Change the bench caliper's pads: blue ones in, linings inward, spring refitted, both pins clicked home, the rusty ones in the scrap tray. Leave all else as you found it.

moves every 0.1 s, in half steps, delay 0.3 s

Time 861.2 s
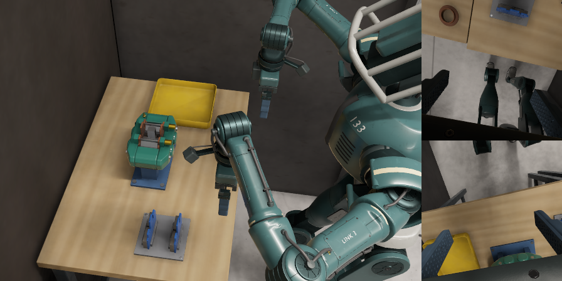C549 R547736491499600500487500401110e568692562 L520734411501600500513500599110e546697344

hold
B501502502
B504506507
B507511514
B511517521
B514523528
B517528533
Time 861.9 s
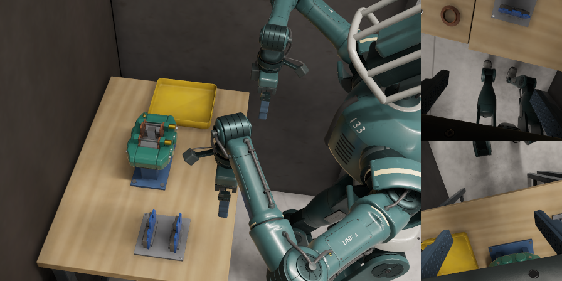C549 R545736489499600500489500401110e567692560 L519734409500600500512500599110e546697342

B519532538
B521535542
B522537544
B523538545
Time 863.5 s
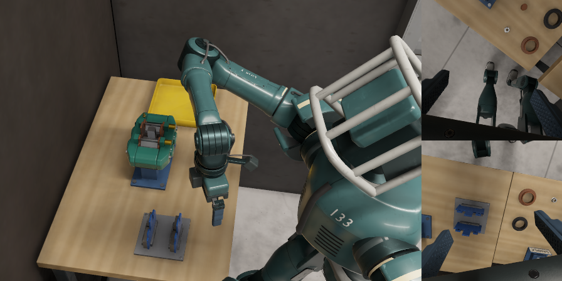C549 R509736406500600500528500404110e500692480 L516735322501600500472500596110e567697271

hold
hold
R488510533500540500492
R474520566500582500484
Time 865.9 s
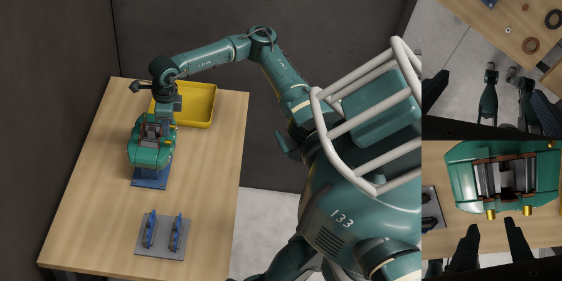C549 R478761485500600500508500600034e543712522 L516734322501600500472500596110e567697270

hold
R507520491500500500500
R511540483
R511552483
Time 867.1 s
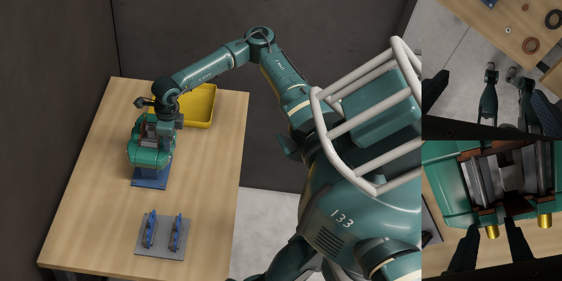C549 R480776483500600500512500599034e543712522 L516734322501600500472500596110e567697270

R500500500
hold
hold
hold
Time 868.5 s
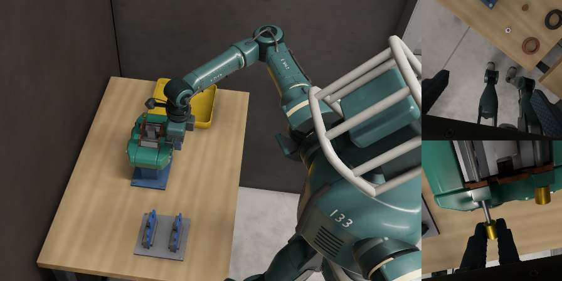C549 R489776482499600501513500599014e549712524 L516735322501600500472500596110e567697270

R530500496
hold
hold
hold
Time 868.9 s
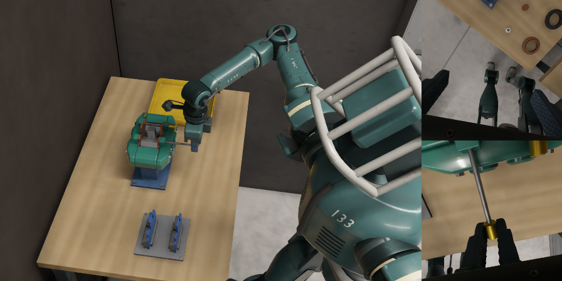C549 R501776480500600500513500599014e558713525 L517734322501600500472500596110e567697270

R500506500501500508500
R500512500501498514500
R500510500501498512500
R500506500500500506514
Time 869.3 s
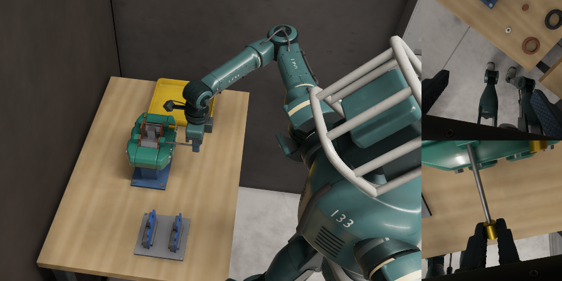C549 R501776480500600500513500599014e559713525 L516735322501600500472500596110e567697270

hold
hold
hold
R498496500
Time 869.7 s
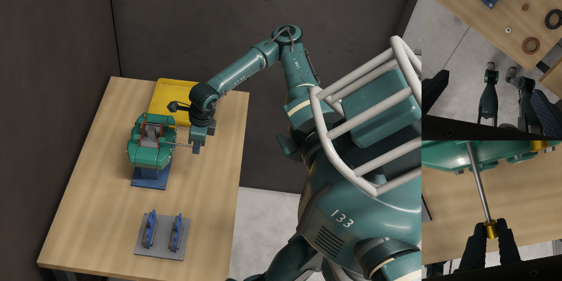C549 R501778480493600501513500599021e562713526 L516734322501600500472500596110e567697270

R496472502
R490448507
R474448528500500498500
R451464549500500494503
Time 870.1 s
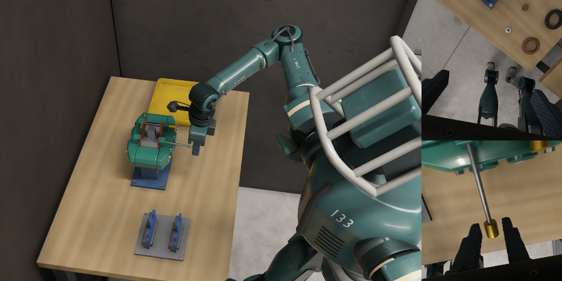C549 R501777480493600501513500599028e562713526 L516734322501600500472500596110e567697270

R436480564499500492500
R434494567499500492500
R446512558499500492500
R457526543
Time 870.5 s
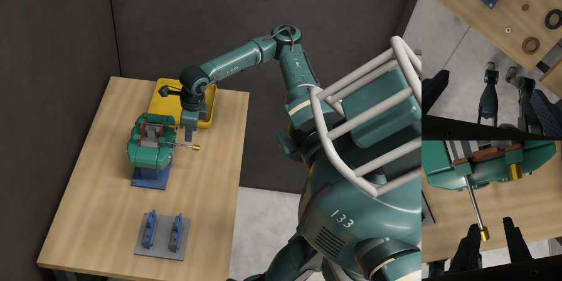C549 R493768487495600501513500599031e561713526 L516734322501600500472500596110e567697270

R474540524
R491544511502500500500
R498530502
R500512500
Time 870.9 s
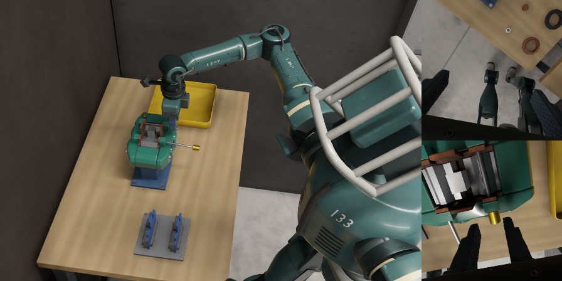C549 R483771498500600500513500599031e553712524 L516735322501600500472500596110e567697270

hold
R500500500500500500469
hold
hold
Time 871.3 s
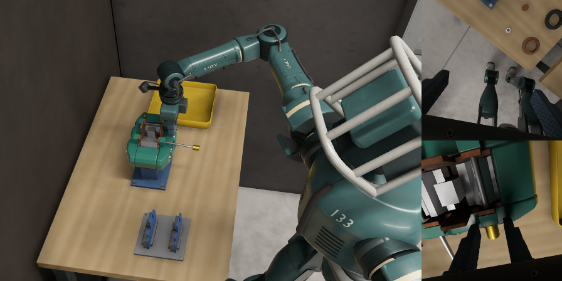C549 R482776499500600500513500599031e551712524 L516734322501600500472500596110e567697270

hold
hold
hold
hold
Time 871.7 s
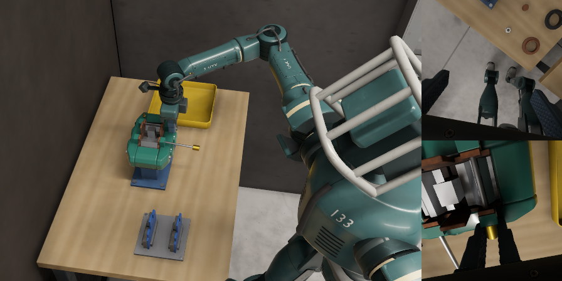C549 R482776499500600501513499599015e551712524 L516734322501600500472500596110e567697270

hold
R520500497
R540500493e538504505
R558498492e549506507
R562498492e550504505
R560498492e550504505
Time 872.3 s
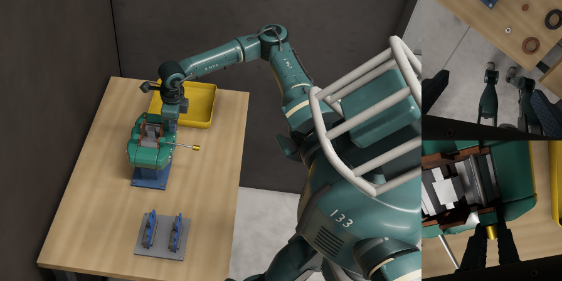C549 R483776499499600501513499599014e552712524 L516735322501600500472500596110e567697270

R560500492
R560500492
R552500495
R528500498
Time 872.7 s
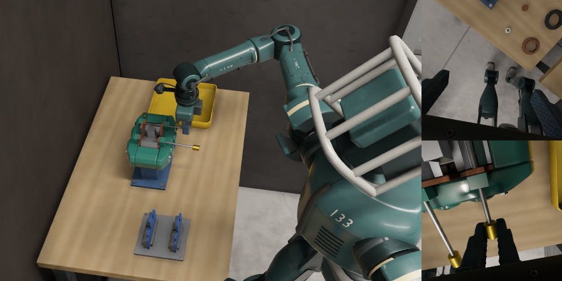C549 R494776497499600500513500599014e562713526 L516735322501600500472500596110e567697270

R510500499
hold
hold
R500506500500500506500
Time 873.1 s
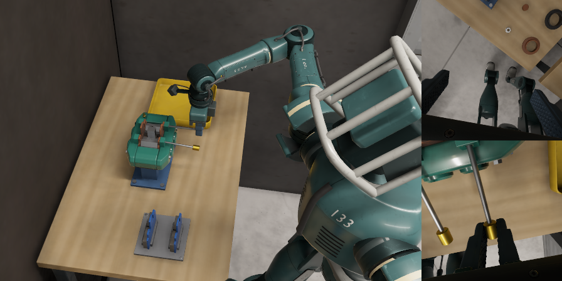C549 R503776496500600500513500599014e570713526 L516735322501600500472500596110e567697270

R498512500501500512500
R500510500501500512500
R500506500500500506514
hold
hold
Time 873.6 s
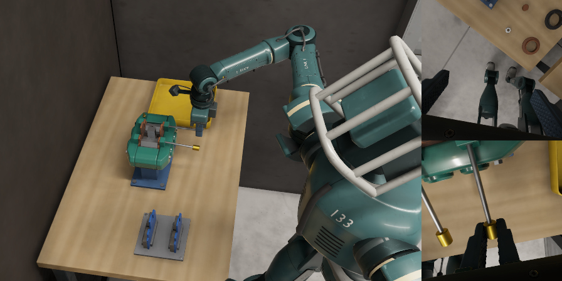C549 R503777496496600501513500599014e573713526 L516735322501600500472500596110e567697270

hold
R500494500
R496470500
R486444499
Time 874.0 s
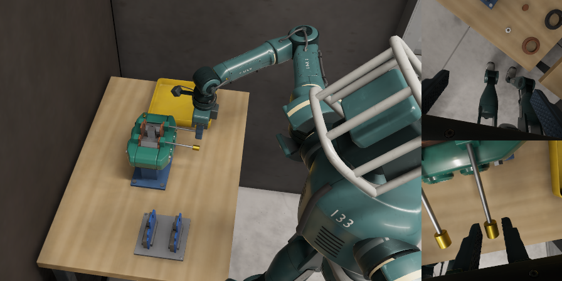C549 R503778496493600501513500599028e574713526 L516735322501600500472500596110e567697270

R456442495
R421456491
R401472491500500500500
R395482489
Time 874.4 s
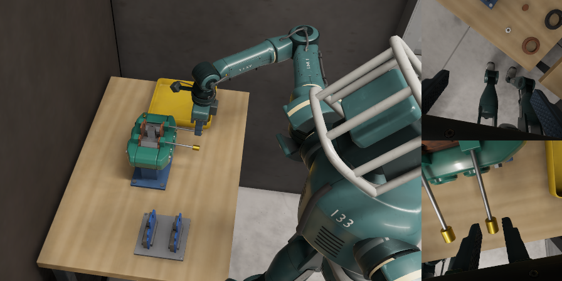C549 R502772496493600501513500599028e573713526 L516734322501600500472500596110e567697270

R397490489500500496500
R403498488499500490500
R425518491499500490500
R454538495499500492500
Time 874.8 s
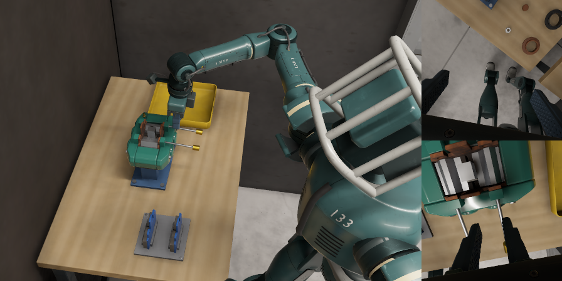C549 R483765494493600501513500599028e555712525 L516735322501600500472500596110e567697270

R482550499
R496550500
R500532502
R500512502
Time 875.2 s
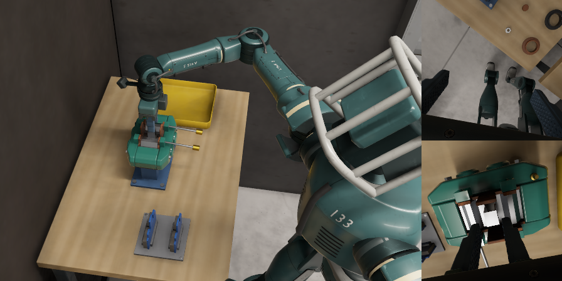C549 R467768492500600500513500599028e537712519 L516735322501600500472500596110e567697270

hold
R502500500500500500472
hold
R500500500
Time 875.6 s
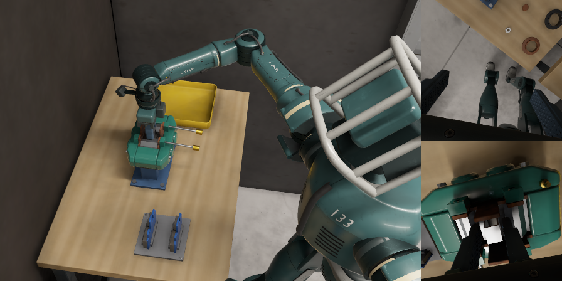C549 R466775493500600500513500599028e536713519 L516734322501600500472500596110e567697270

hold
hold
hold
R500474500
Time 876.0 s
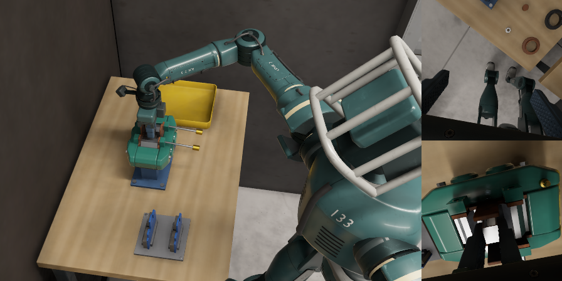C549 R467775493500600500513500599017e536713519 L516734322501600500472500596110e567697270

R498448500
R495424490
R492420472
R484450435e463486480 Le500502500
R475490401
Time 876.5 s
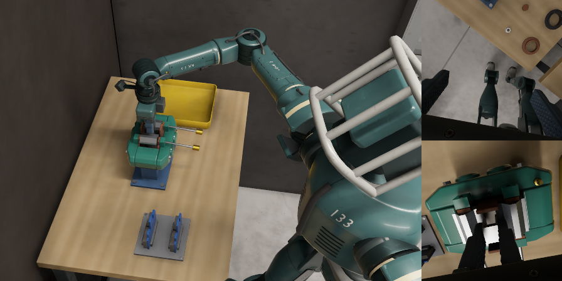C549 R466768493500600500513500599017e536712519 L516734322501600500472500596110e567697270

R468516386
R466526384
R461538390
R455550399
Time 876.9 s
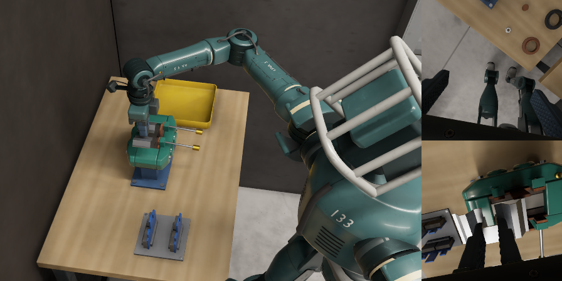C549 R463760478500600500513500599017e529710515 L516734322501600500472500596110e567697270

R452566407
R452574417
R457588429
R466600444
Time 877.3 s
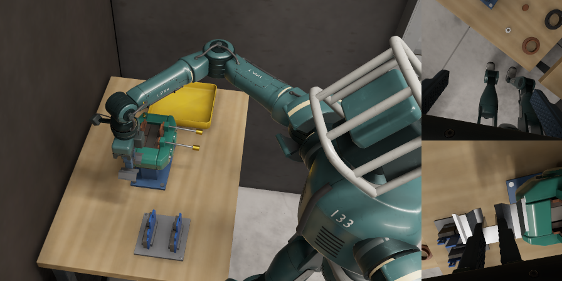C549 R454769455501600500513499599017e514711503 L516734322501600500472500596110e567697270

R478612465e475538454
R489614483
R496600496
R500580500
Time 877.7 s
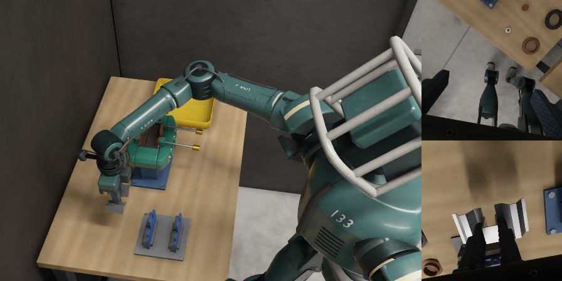C549 R446788441501600500513499599017e502718489 L516735322501600500472500596110e567697270

R500550502
R500524502500500502510
R500506502
hold
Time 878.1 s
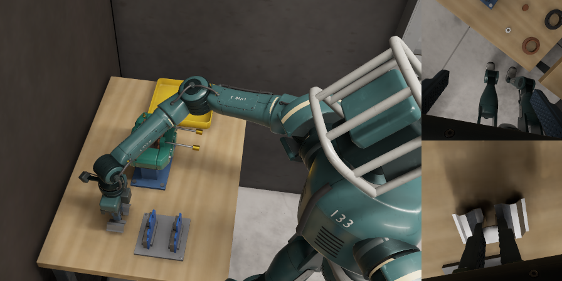C549 R445807440501600500513500599017e500726483 L516734322501600500472500596110e567697270

hold
hold
R500500500
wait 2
R500468504
R501432510500500500503
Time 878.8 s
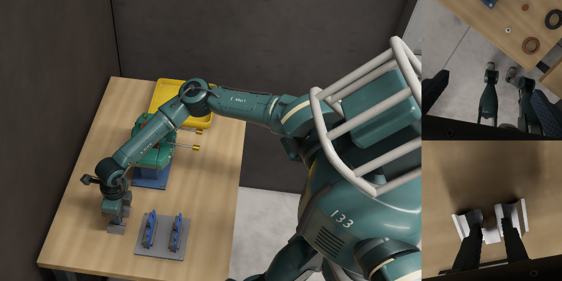C549 R445809440500600500513500599027e500727482 L516734322501600500472500596110e567697270

R504400524
R511392541500500500507
R518392561
R523398575500500498506
